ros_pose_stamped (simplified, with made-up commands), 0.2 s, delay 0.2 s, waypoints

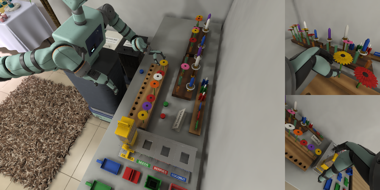R 429 -367 392, -2 6 -100, 100 -2 -2, 81, tips 13 -10 103, 18 89 104, 3 90 105. L 544 82 138, 56 -45 -70, -64 -77 -1, 28, tips 13 -19 105, 18 -60 106, 3 -60 105. Base. Camera 743 -645 898, -25 48 -84, 93 36 -7
right_pose: {position: {x: 0.4290, y: -0.3666, z: 0.3916}, orientation: {x: -0.715, y: -0.699, z: -0.012, w: 0.027}}
right_gripper: {position: 0.0806}
right_thumb: {thumb_x: 0.0126, thumb_y: -0.0104, thumb_z: 0.1033}
right_index: {index_x: 0.0178, index_y: 0.0890, index_z: 0.1043}
right_middle: {middle_x: 0.0034, middle_y: 0.0896, middle_z: 0.1053}
left_pose: {position: {x: 0.5442, y: 0.0823, z: 0.1384}, orientation: {x: 0.866, y: -0.312, z: 0.368, w: 0.129}}
left_gripper: {position: 0.0283}
left_thumb: {thumb_x: 0.0127, thumb_y: -0.0191, thumb_z: 0.1046}
left_index: {index_x: 0.0177, index_y: -0.0598, index_z: 0.1057}
left_middle: {middle_x: 0.0033, middle_y: -0.0601, middle_z: 0.1050}
base: {forward: 0.0000, left: 0.0000, turn_left: 0.000}

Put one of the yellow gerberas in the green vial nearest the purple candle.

right_pose: {position: {x: 0.4290, y: -0.3659, z: 0.3919}, orientation: {x: -0.715, y: -0.698, z: -0.011, w: 0.028}}
right_thumb: {thumb_x: 0.0126, thumb_y: -0.0103, thumb_z: 0.1033}
left_pose: {position: {x: 0.5489, y: 0.0798, z: 0.1336}, orientation: {x: 0.866, y: -0.312, z: 0.368, w: 0.130}}
left_gripper: {position: 0.0177}
left_thumb: {thumb_x: 0.0127, thumb_y: -0.0251, thumb_z: 0.1046}
left_index: {index_x: 0.0177, index_y: -0.0538, index_z: 0.1057}
left_middle: {middle_x: 0.0033, middle_y: -0.0551, middle_z: 0.1050}
base: {forward: -0.0008, left: 0.0009, turn_left: 0.001}
